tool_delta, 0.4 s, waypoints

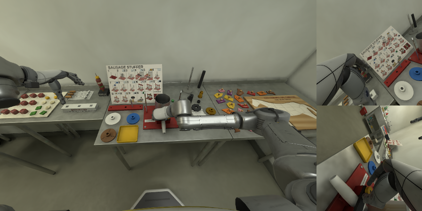R 5 564 421, -2 88 47, -100 0 -5, 12, tips 15 30 133, 17 69 134, 7 47 79, -11 44 71. L -405 323 399, 4 98 17, -20 17 -96, 104, tips 9 10 133, 25 -112 135, 6 -113 135, -11 -113 131. Base. Head -3 46. Camera 638, 0 72 69, 100 0 0

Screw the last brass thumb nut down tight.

R499483500500500500504t499498500i499504501m499500501r500500501 L500500500 B500500500
